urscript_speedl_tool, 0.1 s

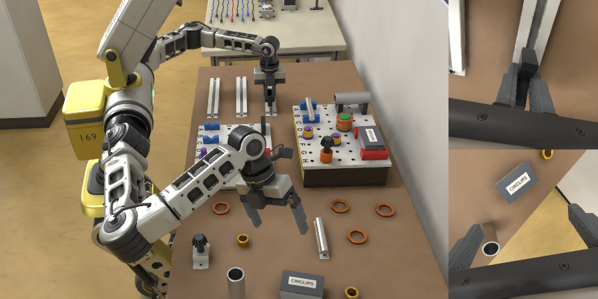R 72 752 700, 30 94 -17, 78 -34 -53, 110. L 113 926 1497, 0 100 0, 100 0 -3, 15. Base. Camera 976, -4 61 79, 100 6 0

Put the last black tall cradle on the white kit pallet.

speedl(in_tool([0.000, 0.000, 0.000, 0.00, 0.00, 0.00]), a=5) # right
rq_move(0) # right
speedl(in_tool([-0.198, -0.131, -0.036, 0.00, 0.00, 0.00]), a=5) # left
rq_move(254) # left
set_base([0.000, 0.000, 0.00])
